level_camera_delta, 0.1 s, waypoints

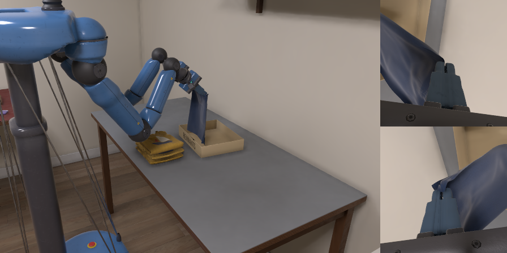R 67 454 1520, 65 66 39, -62 75 -23, 2. L 17 436 1633, 72 66 22, 59 -75 30, 2. Base. Camera 1553, 0 38 92, 100 -1 0

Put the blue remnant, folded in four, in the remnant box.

R508528510499499503504 L508530509499500502498 B500500500
